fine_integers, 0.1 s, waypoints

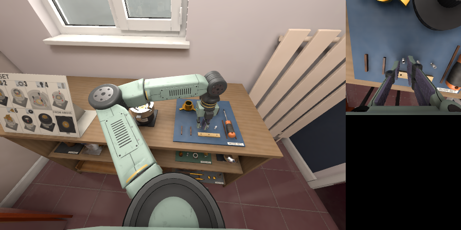R 598 -141 43, 0 0 -100, 11 -99 0, 18. Base. Camera 235 1 520, 67 1 -74, 1 -100 0
59757,-14134,4320,-31348,-1651,-60,1781,0,0,0

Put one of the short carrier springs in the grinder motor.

59785,-14176,4334,-31341,-1520,-67,2,22,6,-2
